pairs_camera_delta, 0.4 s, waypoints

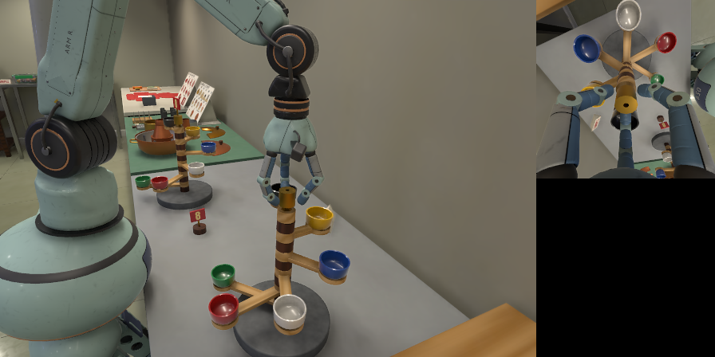R 37 30 596, -1 91 41, -90 -19 39, 40, tips 0 -28 146, 24 14 147, -25 14 146. Base. Camera 595, 2 -92 -40

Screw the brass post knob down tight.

position x=+0 y=+0 z=+0 rotation rx=+0.0 ry=+1.4 rz=+0.6 grip=-14 thumb thumb_x=+0 thumb_y=+7 thumb_z=+0 index index_x=-8 index_y=-5 index_z=+0 middle middle_x=+6 middle_y=-3 middle_z=+0 | base forward=+0 left=+0 turn_left=+0.0
